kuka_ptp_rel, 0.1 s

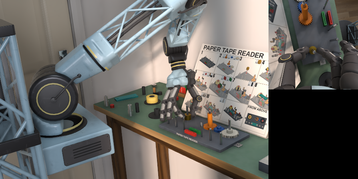R joints 18 57 57 108 -63 78 -104, 608 135 40, -13 -40 -91, -99 11 9, 22, tips 0 -25 176, 30 95 176, 0 20 178, -30 95 176. Torso joints 459. Base. Camera -196 -1006 621, 43 85 -32, 87 -48 -9

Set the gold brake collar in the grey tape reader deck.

GRIP(7.1)
SET_thumb({thumb_x 0.0, thumb_y -4.0, thumb_z 1.0})
SET_middle({middle_x 0.0, middle_y 5.0, middle_z 1.0})
